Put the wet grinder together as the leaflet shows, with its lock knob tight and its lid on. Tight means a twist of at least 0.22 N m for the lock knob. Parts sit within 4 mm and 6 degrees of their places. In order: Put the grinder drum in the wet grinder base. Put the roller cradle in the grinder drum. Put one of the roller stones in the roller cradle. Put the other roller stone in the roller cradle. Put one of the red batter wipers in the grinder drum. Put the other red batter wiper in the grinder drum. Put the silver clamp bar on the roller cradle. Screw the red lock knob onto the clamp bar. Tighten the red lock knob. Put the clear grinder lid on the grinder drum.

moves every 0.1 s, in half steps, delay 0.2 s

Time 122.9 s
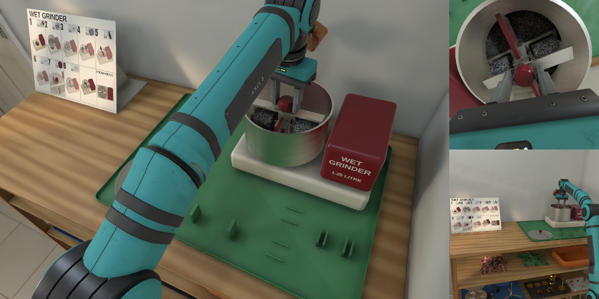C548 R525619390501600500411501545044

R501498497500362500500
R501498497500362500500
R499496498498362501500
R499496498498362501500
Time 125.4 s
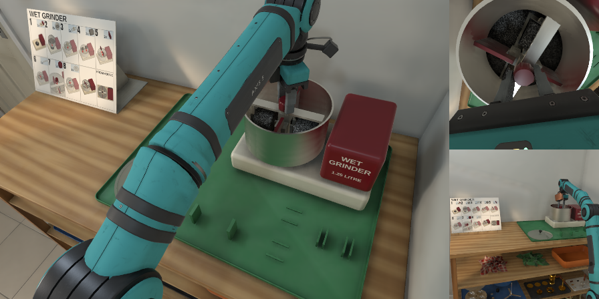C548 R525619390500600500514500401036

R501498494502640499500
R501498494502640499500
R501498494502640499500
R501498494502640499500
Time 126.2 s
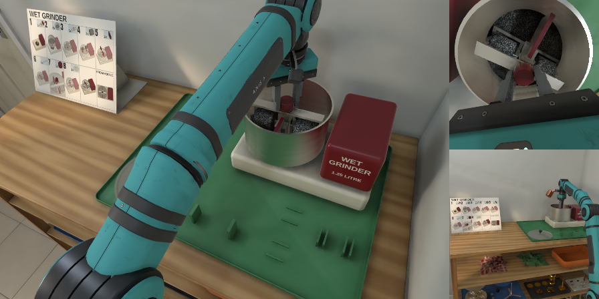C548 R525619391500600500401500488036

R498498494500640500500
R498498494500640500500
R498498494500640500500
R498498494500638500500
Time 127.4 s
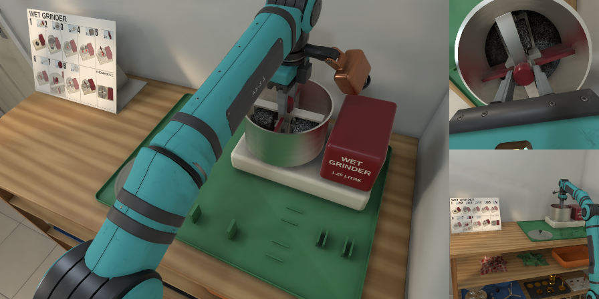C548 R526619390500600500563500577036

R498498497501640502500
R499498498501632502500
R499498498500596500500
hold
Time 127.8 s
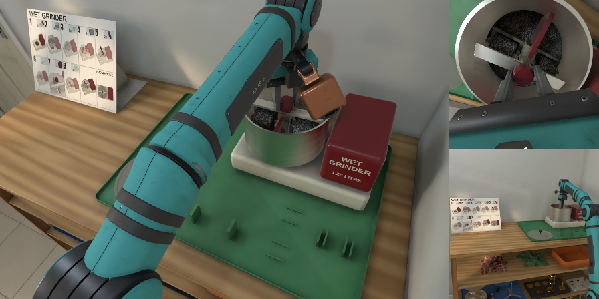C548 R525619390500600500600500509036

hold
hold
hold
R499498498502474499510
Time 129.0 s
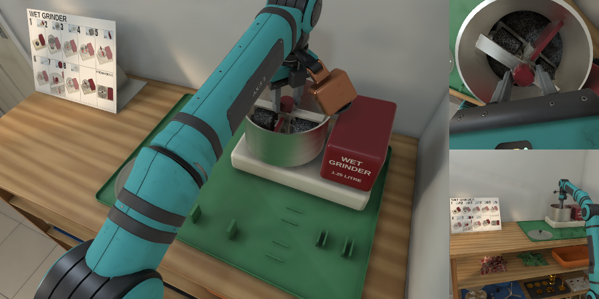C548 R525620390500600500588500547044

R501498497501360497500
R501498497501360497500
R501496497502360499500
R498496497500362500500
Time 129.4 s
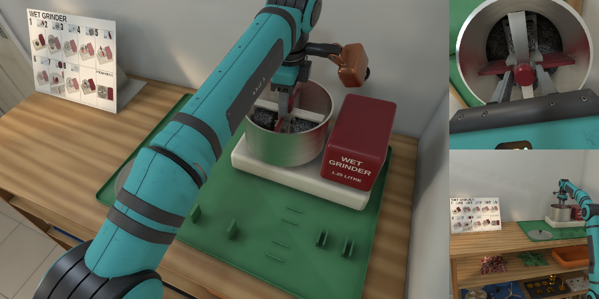C548 R525619390500600500529500596044

R499496498500362500500
R499498498500362500500
R501498497500362500500
R501498497500362500500
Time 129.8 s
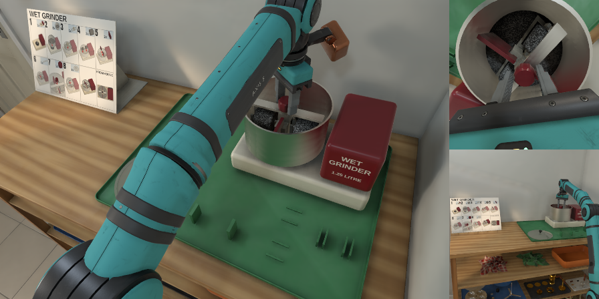C548 R525619390500600500452500588044

R501496497500362500500
R499496498501360502500
R501496497501360502500
R500498496501362502500
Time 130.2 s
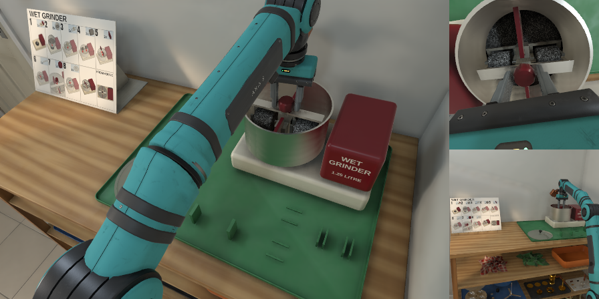C548 R525619390501600500402501517044

R500498496500362500500
R498498497500362500500
R499498498500362500500
R499498498500362500500
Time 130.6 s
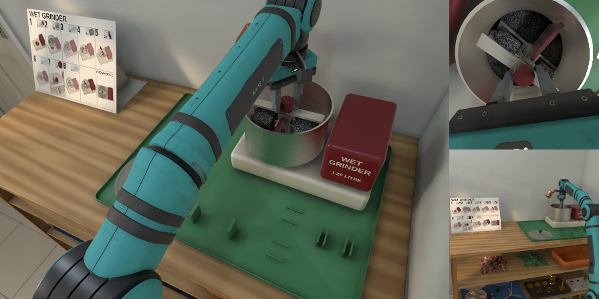C548 R525619390500600500413500450044

R501496497500362500500
R501496497500360500500
R501496497500360500500
R499498498499360498500
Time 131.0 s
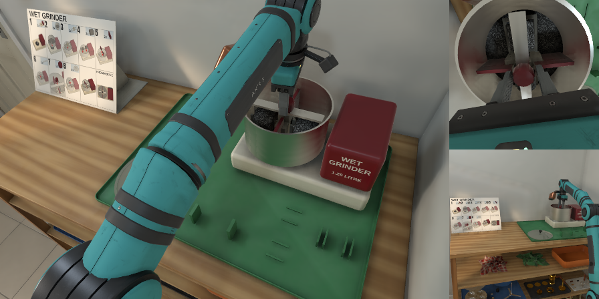C548 R525620390500600501474501403044

R499498498499368498500
R499498498499406498500
hold
R501498497500484500500
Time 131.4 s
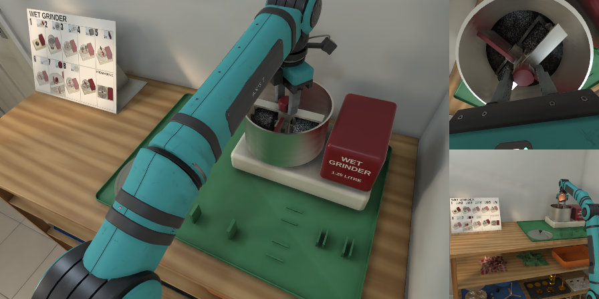C548 R525619390500600501558501419044

hold
hold
hold
R499496498500528500460
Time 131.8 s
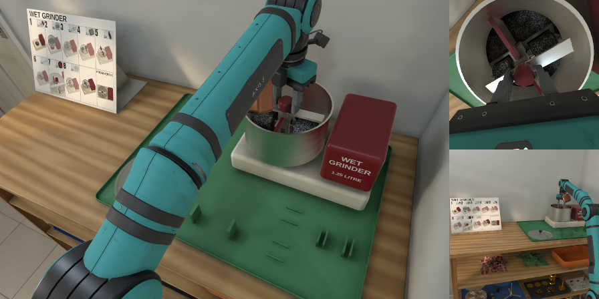C548 R525620390500600501569501428044

R499496498500558500460
R499496498500594500460
R501498497500618500500
R501498497500632500500
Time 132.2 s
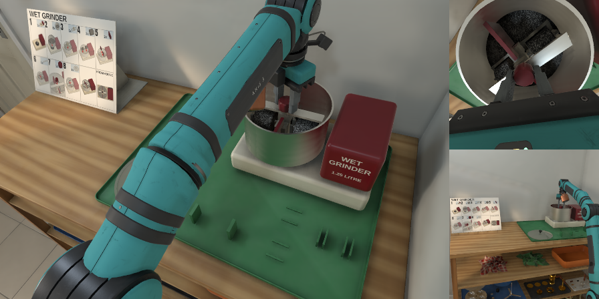C548 R525619390500600501555500416036

R501498497500638500500
R500498496501640502500
R500498496501640502500
R500498496501638502500
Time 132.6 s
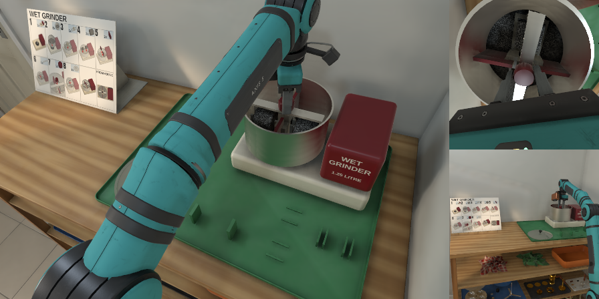C548 R525620390500600500484500401035

R500498496501638502500
R500498496501638502500
R500498496501640502500
R500498496501640502500
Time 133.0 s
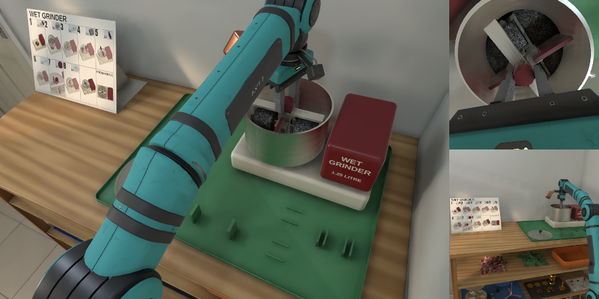C548 R525620391500600500419500442035

R500498496501640502500
R498498494503638501500
R498498494503638501500
R498498494503638501500
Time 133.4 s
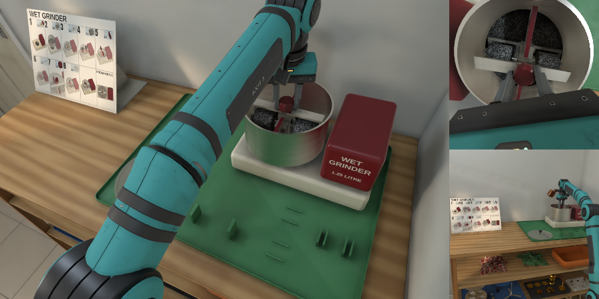C548 R525620391500600500402500518035

R498498494501638502500
R498498494501640502500
R497498495501640502500
R497498495501640502500
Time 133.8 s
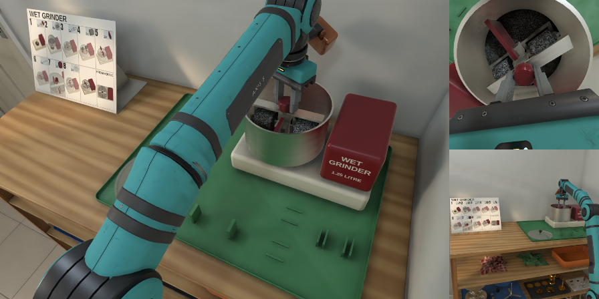C548 R526620390500600500443500582035

R497498495501638502500
R498498497501638502500
R498498497501638502500
R498498497503638501500
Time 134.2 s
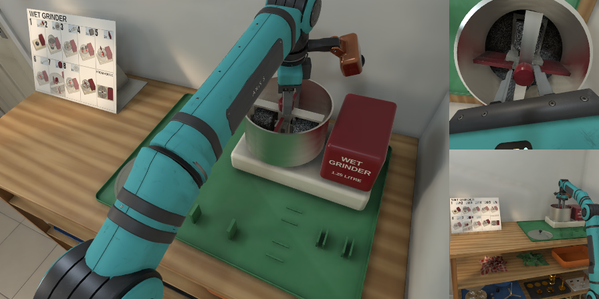C548 R526620390500600500519500598035

R498498497503638501500
R498498497502638499500
R498498497500640500500
R498498497500640500500
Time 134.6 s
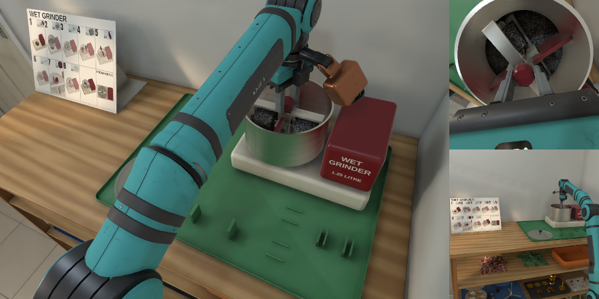C548 R526620390500600500583500556035

R498498497500632500500
R499498498500594500500
R499498498500552500500
hold
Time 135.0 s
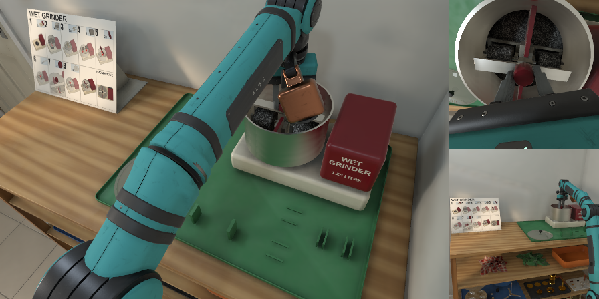C548 R525620390500600500598500481035

hold
hold
hold
R501496497502472499510
R501496497502442499509
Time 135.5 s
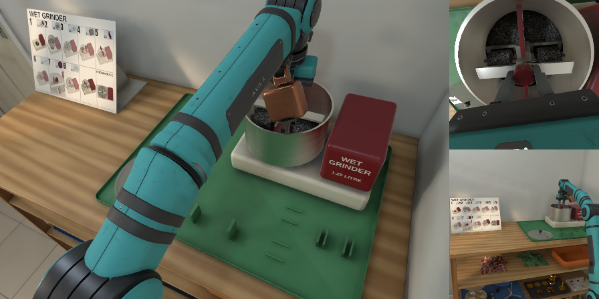C548 R525620390500600500595500467035

R501496497500404500500
R498498497500382500500
R499498498500368500500
R498498497500362500500
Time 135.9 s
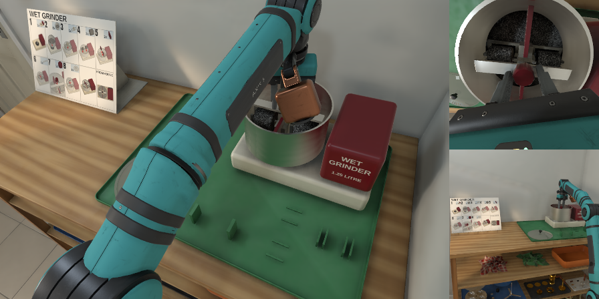C548 R525620390500600501600500492044

R500496496501362497500
R501498497501362497500
R499496498502362499500
R499496498500360500500
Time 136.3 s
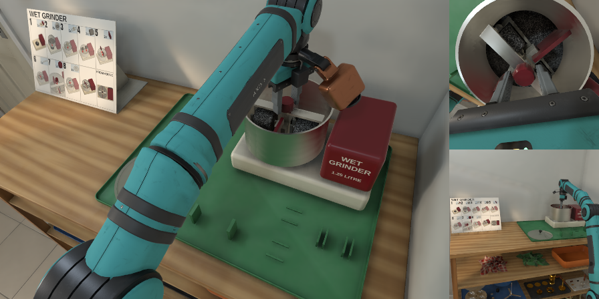C548 R525620390499600500577500564044

R499498498500360500500
R501498497502360499500
R500498496502362499500
R500496496502362499500
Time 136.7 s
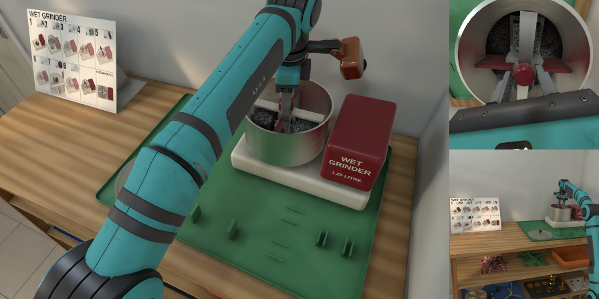C548 R525620390500600500509500600044

R498496497500362500500
R499496498500362500500
R499498498500362500500
R501498497500362500500
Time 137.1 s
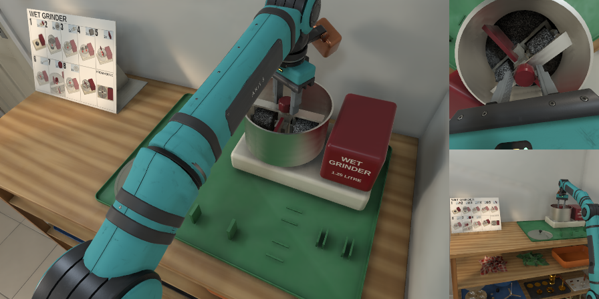C548 R525620390500600500428500569044

R501498497501360502500
R501496497501360502500
R501498497501360502500
R501496497500362500500
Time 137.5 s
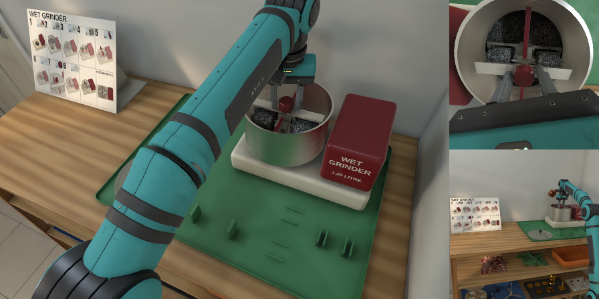C548 R525620390501600500400501507044

R499498498500362500500
R499498498500362500500
R499498498500362500500
R501496497500362500500
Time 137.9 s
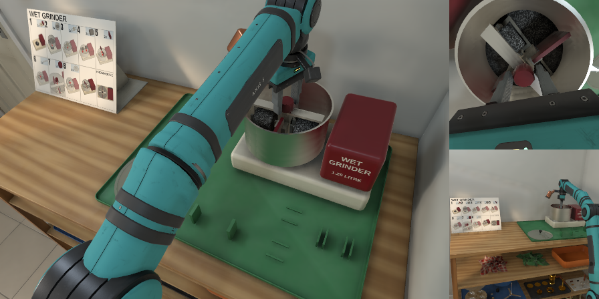C548 R525620390500600500425501434044

R501496497500362500500
R501498497499360498500
R499498498499360498500
R498498497499368498500
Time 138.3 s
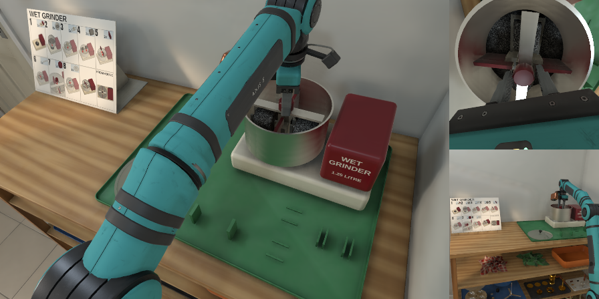C548 R525620390500600501494501400044

R498496497500406500500
R501498497500448500500
hold
hold
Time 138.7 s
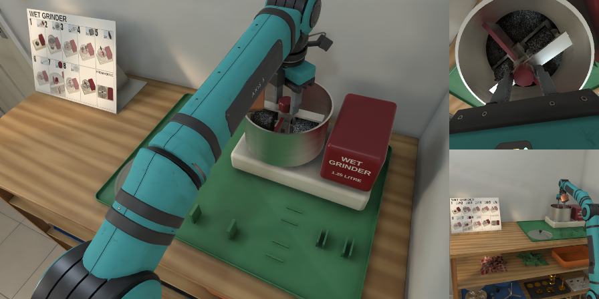C548 R525620390500600501563501423044

hold
R498496497
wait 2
R498496497
hold
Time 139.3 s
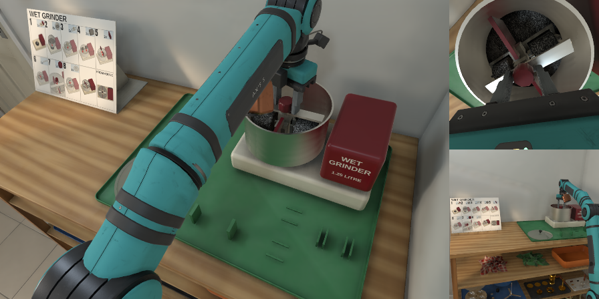C548 R525620390500600501569501428044

hold
R499496498500528500460
R499498498500558500460
R499498498500596500464
R501498497500618500500
R501498497500632500500
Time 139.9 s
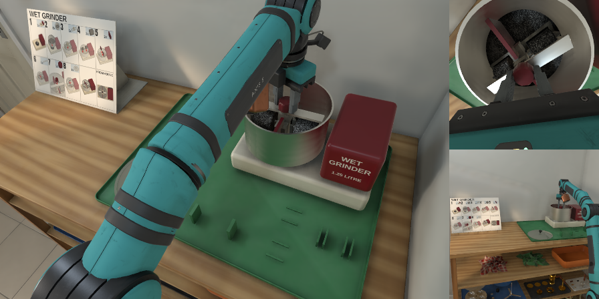C548 R525620390500600501560500420035

R501498497500638500500
R500498496501640502500
R500498496501640502500
R500498496501638502500
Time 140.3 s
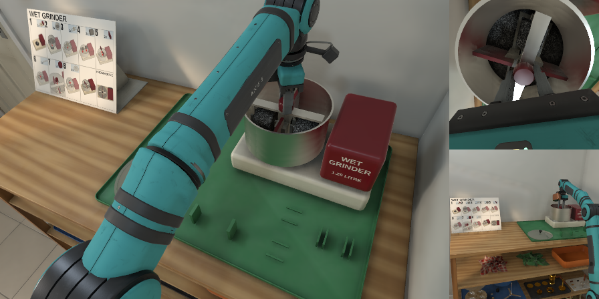C548 R525620390501600500494500400035

R500498496501638502500
R498498494501638502500
R498498494501640502500
R498498494501640502500
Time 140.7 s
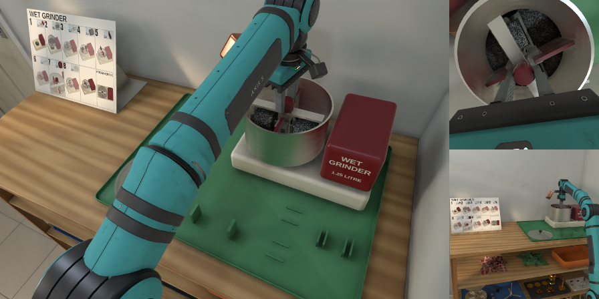C548 R525620391501600500425500434035

R497498492501640502500
R497498492501638502500
R497498492501638502500
R497498492501638502500
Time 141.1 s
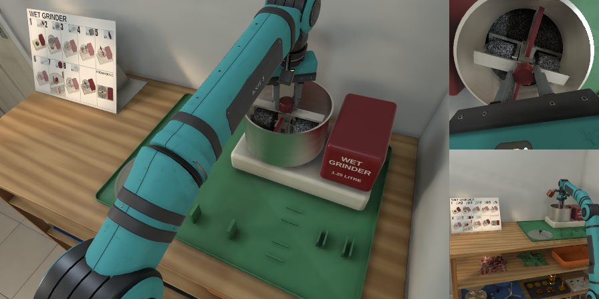C548 R525620391500600500400500508035

R496498493501640502500
R496498493501640502500
R496498493501640502500
R494498494501638502500
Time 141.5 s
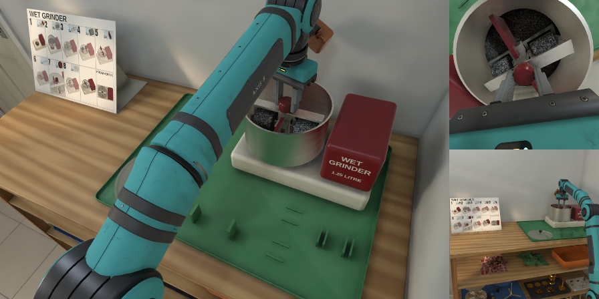C548 R526620391500600500435500576035

R494498494501638502500
R494498494501638502500
R495498496501638502500
R495498496503638501500
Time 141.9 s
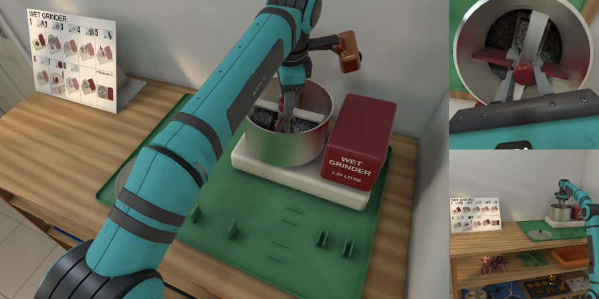C548 R526620390500600500509500600035

R495498496503638501500
R494498499503640501500
R494498499502640499500
R496498498500640500500
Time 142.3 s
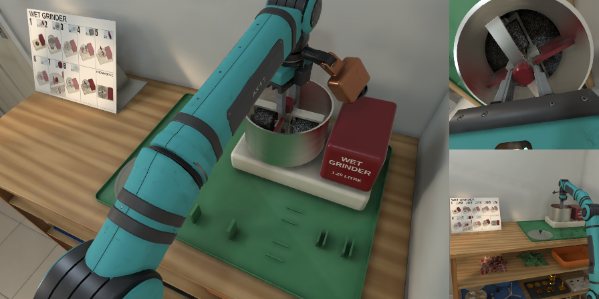C548 R526620390500600500577500563035

R496498498500630500500
R497498499500594500500
R497498499500552500500
hold
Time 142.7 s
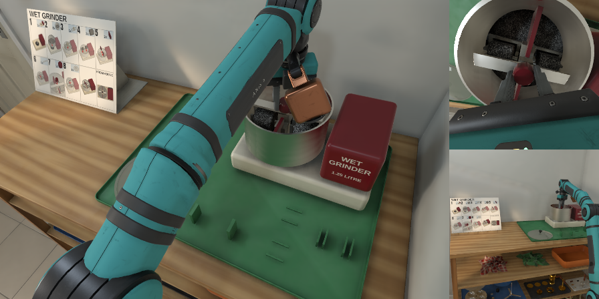C548 R525620390500600500599500490035

hold
hold
hold
R499498498500472500510
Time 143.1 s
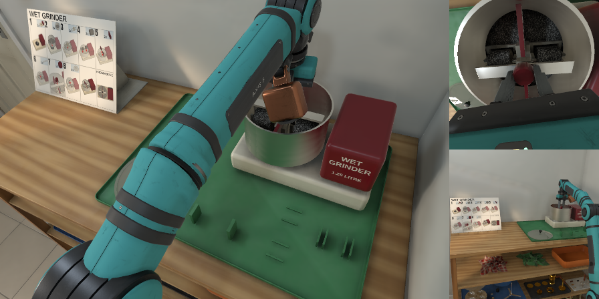C548 R525620390500600500594500467035

R499498498500442500509
R499498498502406499500
R499496498502382499500
R498496497502370499500
R499496498499364498500
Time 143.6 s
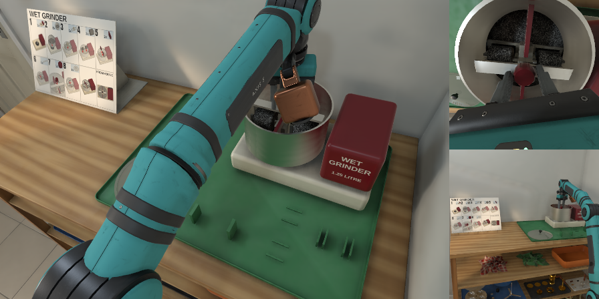C548 R525620390500600500600500491044

R499498498499364498500
R501498497499364498500
R500498496502364499500
R500496496502364499500
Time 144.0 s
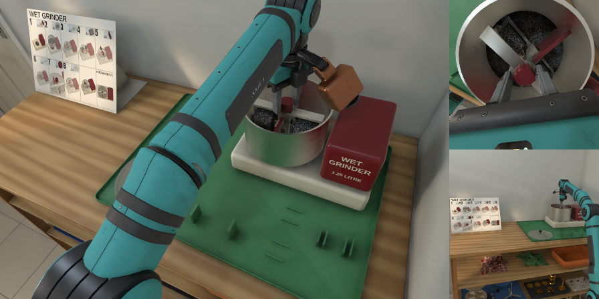C548 R525620390500600500578500562044

R499496498502364499500
R499496498500364500500
R499498498500364500500
R501498497500364500500
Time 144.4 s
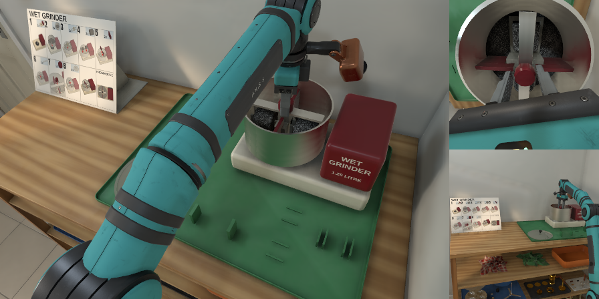C548 R525620390500600500512500599044

R500498496502364499500
R501498497502364499500
R501498497500364500500
R501496497500372500500
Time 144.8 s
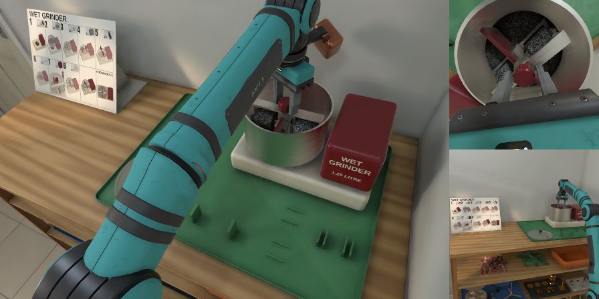C548 R525620390500600500439500579044

R499498498500408500500
R498496497501450502500
hold
hold
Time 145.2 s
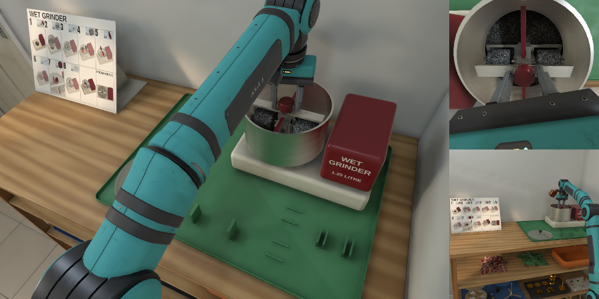C548 R525620390501600500402501519044

R501498497
hold
hold
hold
R502498499
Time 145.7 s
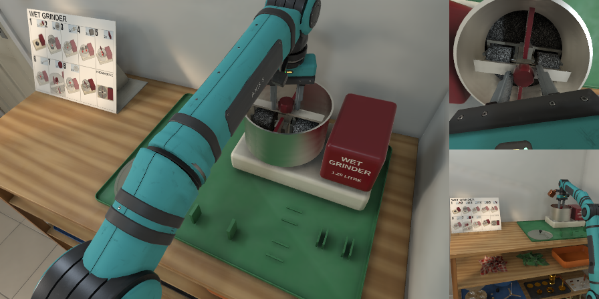C548 R525620390500600500401500512044

hold
hold
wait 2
R500498496500528500460
R500498496500560500460
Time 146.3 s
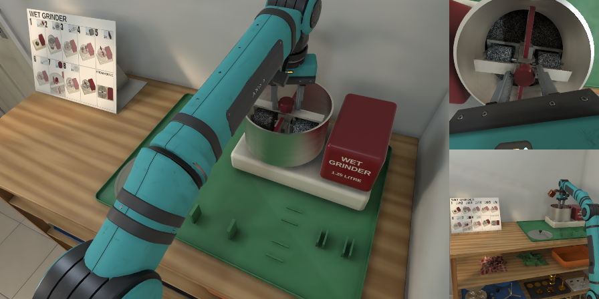C548 R525620390500600500401500512044

R501498497500600500460
R499498498500624500490
R499498498500638500490
R501498497500644500490
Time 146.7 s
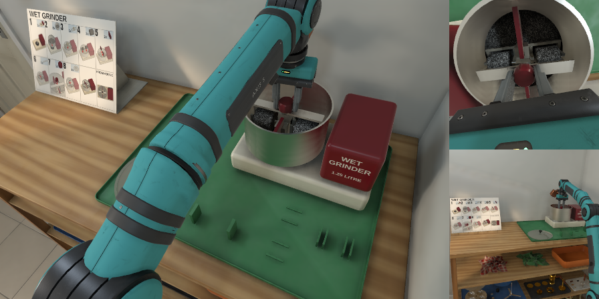C548 R525620390500600500411500546036

R501498497500646500500
R501498497500646500500
R501498497500646500500
R501498497500644500500
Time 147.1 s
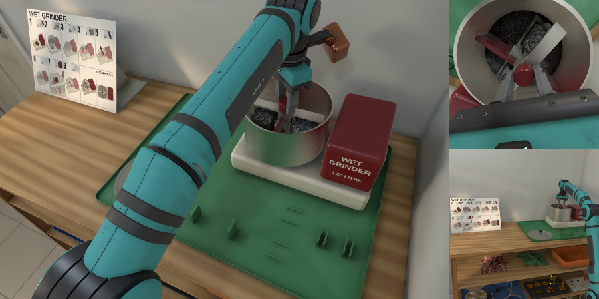C548 R525620390500600500472500596035

R500498496500632500500
R500498496500618500500
R500498496500598500500
R500498496500584500500
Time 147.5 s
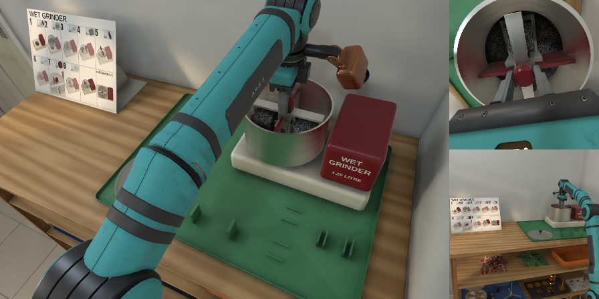C548 R525620390500600500549500587035

R500498496500566500500
R500498496500552500500
R500498496500534500500
hold
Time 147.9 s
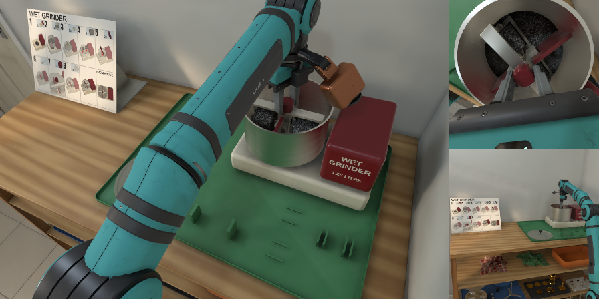C548 R525620391500600500583500556035

hold
hold
hold
R500498496500502500512
hold
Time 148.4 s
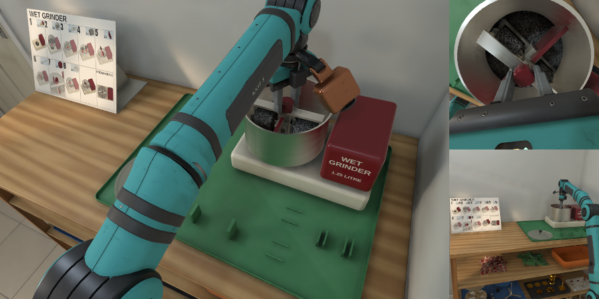C548 R525620391500600500588500547035

hold
hold
hold
hold
R500476496
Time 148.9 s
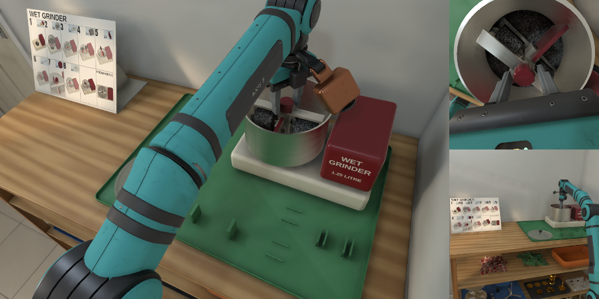C548 R525620390500600500589500546047

R494458494502498499500
R470438491503490501500
R439436487504478500500
R413452482509456499500
R396470479514438496500
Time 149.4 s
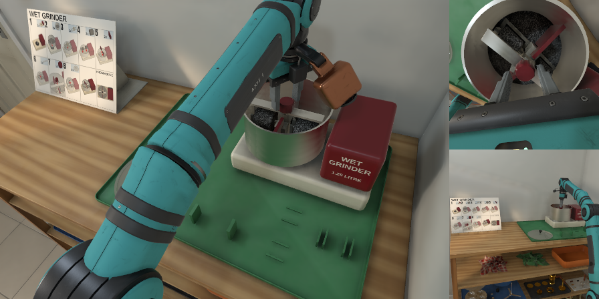C548 R524616390500600500588500547047

R395490477517424494500
R398498478518418491500
R399504479517416489500
R400508481516416488500
